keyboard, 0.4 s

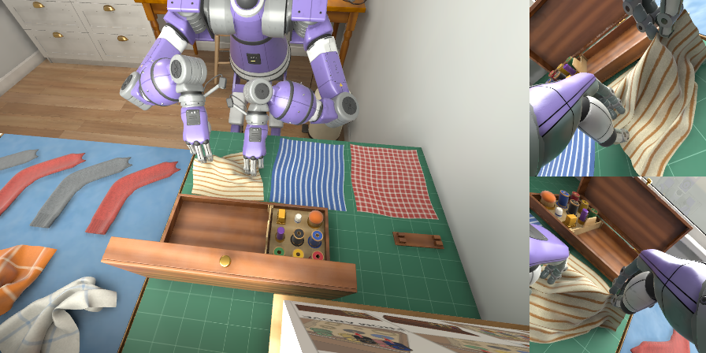R -164 527 458, 1 100 -7, 10 -7 -99, 0, tips 15 44 123, 23 58 125, 6 57 124, -10 43 56. L -41 602 478, 0 100 -2, 6 2 100, 25, tips 15 -26 124, 24 -67 126, 6 -67 125, -10 -40 66. Base. Camera 1379, 0 81 59, 100 0 0

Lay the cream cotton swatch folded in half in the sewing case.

L> f3 z6 thumb 1 5 -1 index 0 -4 -1 middle 0 -5 0
